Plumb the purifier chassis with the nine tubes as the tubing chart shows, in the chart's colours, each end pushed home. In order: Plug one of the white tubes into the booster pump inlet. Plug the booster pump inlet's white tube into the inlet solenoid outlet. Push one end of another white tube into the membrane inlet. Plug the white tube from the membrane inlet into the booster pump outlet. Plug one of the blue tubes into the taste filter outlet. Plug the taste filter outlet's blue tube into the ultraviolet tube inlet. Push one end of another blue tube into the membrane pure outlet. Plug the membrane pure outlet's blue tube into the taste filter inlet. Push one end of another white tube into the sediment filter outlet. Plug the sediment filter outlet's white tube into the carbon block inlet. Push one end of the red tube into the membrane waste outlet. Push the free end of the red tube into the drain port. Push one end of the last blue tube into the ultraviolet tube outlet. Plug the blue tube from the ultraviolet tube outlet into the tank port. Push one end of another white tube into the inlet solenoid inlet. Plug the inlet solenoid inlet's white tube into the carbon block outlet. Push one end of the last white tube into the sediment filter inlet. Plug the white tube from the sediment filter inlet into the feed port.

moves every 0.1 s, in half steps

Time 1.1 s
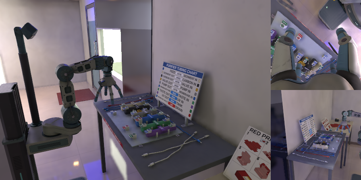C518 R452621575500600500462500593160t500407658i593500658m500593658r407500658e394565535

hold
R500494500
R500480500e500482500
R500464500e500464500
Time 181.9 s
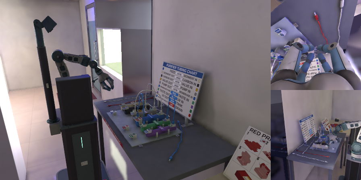C518 R441634674551586507560458568023t500479657i520500657m500521657r479500658e343556648

B506500500
hold
hold
hold
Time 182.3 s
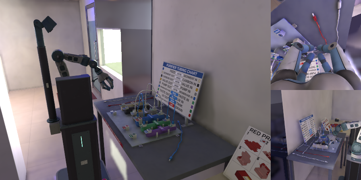C518 R441634676551586507560458568023t500479657i520500657m500521657r479500658e342556649

R503500488506506500500
R512502475514512503500
R544508477521520513500
R579514491528526522500
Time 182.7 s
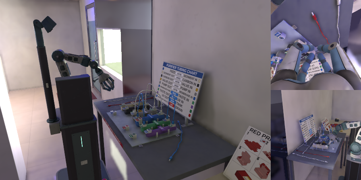C518 R444635672549587510568455558023t500479657i520500657m500521657r480500658e345556653

R602520504534530529500
R607520513539534533500
R606520521540538535500
R606522525536540538500
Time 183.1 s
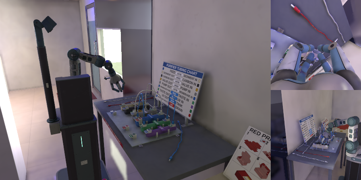C518 R466639675531592524589463527023t500479657i520500657m500521657r480500658e378555658

R603524528533540541500
R602524530532540543500
R602528535530538544500
R601532538525538545500
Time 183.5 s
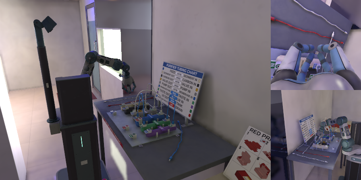C518 R487644682510592537599492493023t500479657i520500657m500521657r480500658e415562653

R601536543521536545500
R597540548519534544500
R593548548517530539500
R583554551513524533500
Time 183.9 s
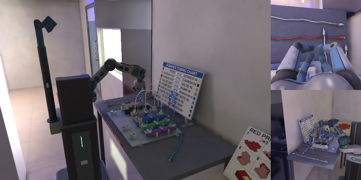C518 R508653692492588548592525469023t500479657i520500657m500521657r480500658e452578646

R563558547509516525500
R542558541507510516500
R520546530504506506500
R507530520
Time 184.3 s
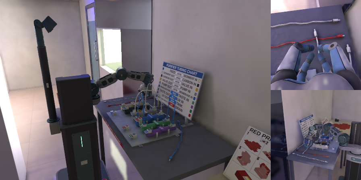C518 R517664699484584551585538463023t500479657i520500657m500521657r480500658e470594643

R502514512
R502504505
hold
hold
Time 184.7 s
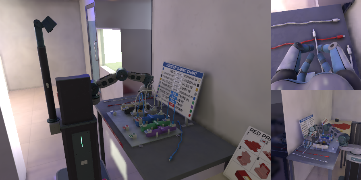C518 R517666701485584552585538463023t500479657i520500657m500521657r480500658e470595644

hold
hold
R497500507
R493500519
R486502535500496500500
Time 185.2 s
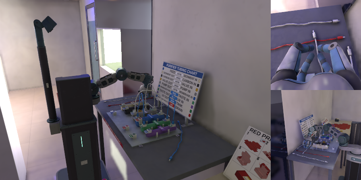C518 R517666703485584552585538463023t500479657i520500657m500521657r480500658e470595645

R481502546500492500500
R479504556502490501500
R478508560502490501500
R479512558
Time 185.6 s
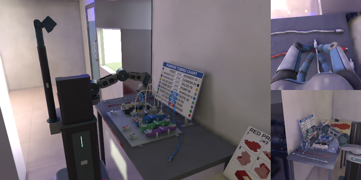C518 R512667714481584551587539469023t500479657i520500657m500521657r480500658e470599651

R480516550500498500500
R485522537
R493524523
R498520510
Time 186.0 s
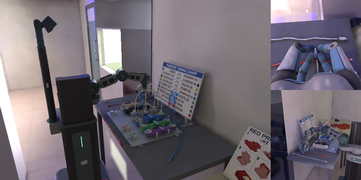C518 R509672722480584551587539470023t500479657i520500657m500521657r480500658e469600656

R499512504
R500506500
hold
hold
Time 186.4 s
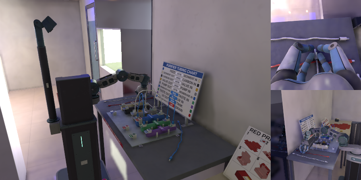C518 R509674723481584551587539469023t500479657i520500657m500521657r480500658e468601657

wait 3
R500502500
R500504500500498500500
hold
R500502500
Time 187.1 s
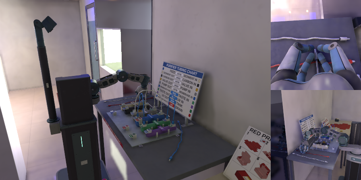C518 R509674723480584551587539470023t500479657i520500657m500521657r480500658e469602657

R497502503
R494500509
R493500512
R492502514m500499500
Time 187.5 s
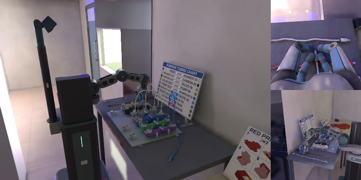C518 R508675724480584551587539470023t500479657i520500657m500521657r480500658e468601658

R492502514
R492500514
R493500512
R494500510
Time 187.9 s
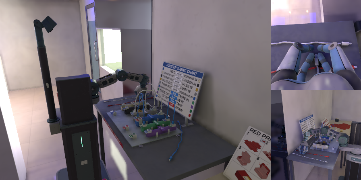C518 R506675727480584551587539470022t500479657i520500657m500520657r480500658e467601660

hold
R499500502
hold
hold
R500492500
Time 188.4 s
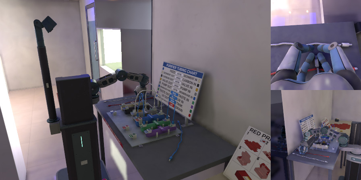C518 R506675728480584551587539470022t500479657i520500657m500520657r480500658e467601661

R500486500499502497500
R504486489
R508492480500500500500
R515502474
